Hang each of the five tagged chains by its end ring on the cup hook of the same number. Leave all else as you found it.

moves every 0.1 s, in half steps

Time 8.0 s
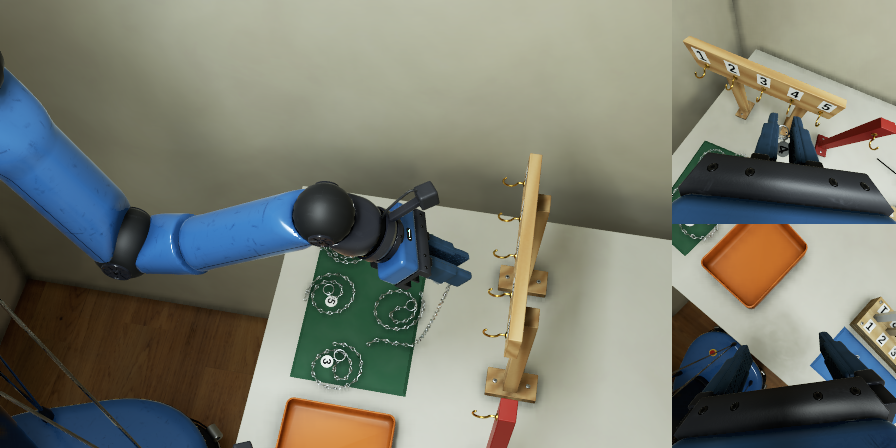C559 R457832339537592510565482426094e355787325 L532782406577564501504498400019e417782418

hold
L500504500
hold
hold
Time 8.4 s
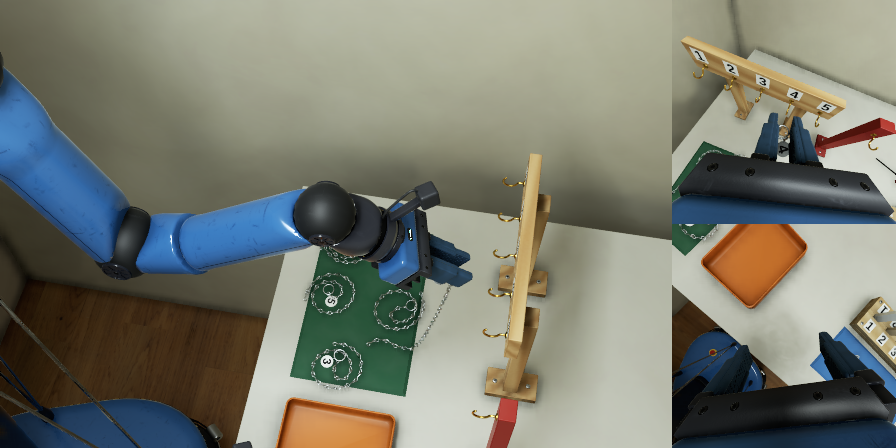C559 R457832339537592510565482426094e355787325 L532783406577564500503497400019e417782418

hold
hold
hold
hold
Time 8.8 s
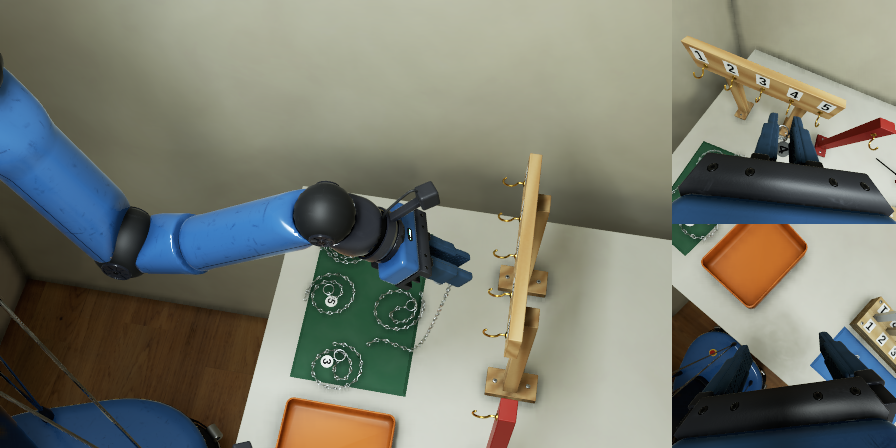C559 R456832339537592510565482426094e355787325 L532783406577564500503497400019e417782418

hold
hold
hold
hold
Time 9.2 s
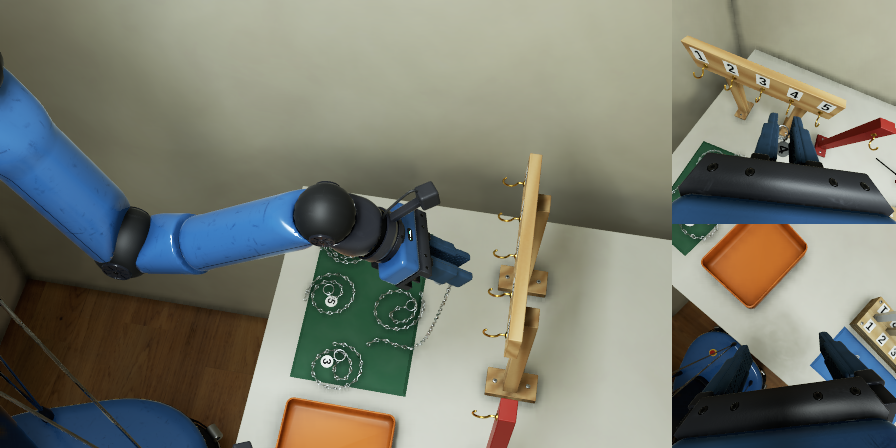C559 R457832339537592510565482426094e355787325 L532783406577564500503497400019e417782418

hold
hold
hold
hold
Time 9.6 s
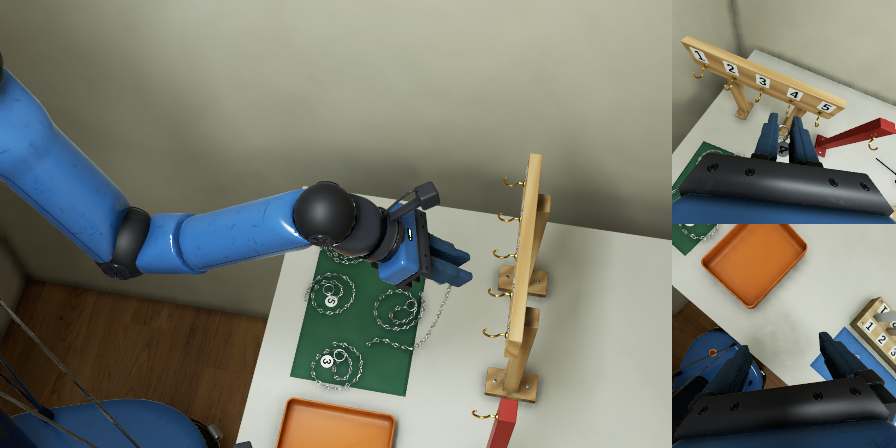C559 R457832339537592510565482426094e355787325 L532783406577564500503497400019e417782418

hold
hold
hold
hold
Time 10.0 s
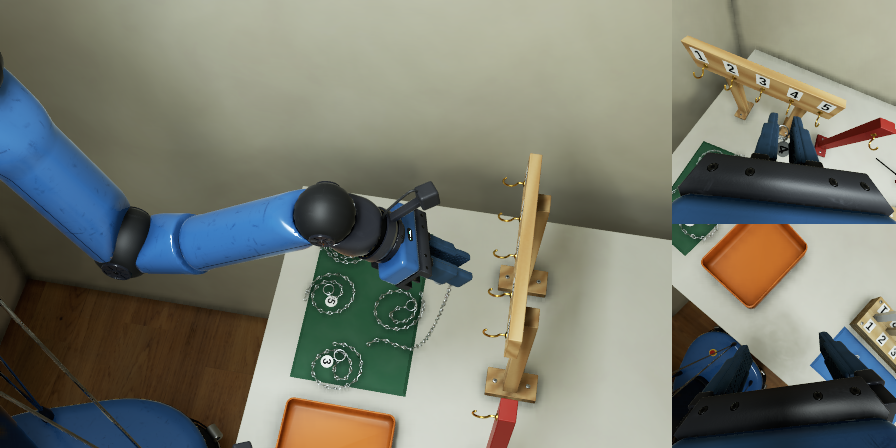C559 R457832339537592510565482426094e355787325 L532783406577564500503497400019e417782418

hold
hold
L514508498
L531516495501500502500
